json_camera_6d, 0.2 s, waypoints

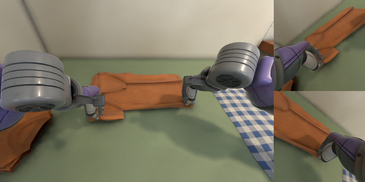R 176 42 445, 0 79 61, 0 -61 79, 0, tips 12 45 121, 17 54 125, 3 54 124, -12 49 122. L -125 76 376, 0 78 63, 0 63 -78, 0, tips 17 -45 122, 26 -57 125, 5 -55 124, -12 -52 121. Base. Head 0 39. Camera 1132, 0 -78 -63
{"right": {"position": [0.176, 0.042, 0.445], "rotation": [-1.000, -0.002, 0.003, 0.004, -0.610, 0.793], "gripper": 0.000, "thumb": [0.012, 0.045, 0.121], "index": [0.017, 0.054, 0.125], "middle": [0.003, 0.054, 0.124], "ring": [-0.012, 0.049, 0.122]}, "left": {"position": [-0.125, 0.076, 0.376], "rotation": [1.000, 0.002, -0.004, -0.004, 0.627, -0.779], "gripper": 0.000, "thumb": [0.017, -0.045, 0.122], "index": [0.026, -0.057, 0.125], "middle": [0.005, -0.055, 0.124], "ring": [-0.012, -0.052, 0.121]}, "base": [0.000, 0.000, 0.000], "head": [-0.002, 0.680]}

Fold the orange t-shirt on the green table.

{"right": {"position": [0.176, 0.031, 0.439], "rotation": [-1.000, -0.003, 0.003, 0.004, -0.571, 0.821], "gripper": 0.000, "thumb": [0.019, 0.070, 0.108], "index": [0.020, 0.036, 0.117], "middle": [0.005, 0.046, 0.120], "ring": [-0.012, 0.049, 0.122]}, "left": {"position": [-0.125, 0.046, 0.365], "rotation": [1.000, 0.011, -0.014, -0.018, 0.626, -0.779], "gripper": 0.000, "thumb": [0.019, -0.071, 0.108], "index": [0.019, -0.039, 0.117], "middle": [0.005, -0.049, 0.121], "ring": [-0.012, -0.052, 0.121]}, "base": [0.000, 0.000, 0.000], "head": [-0.002, 0.680]}
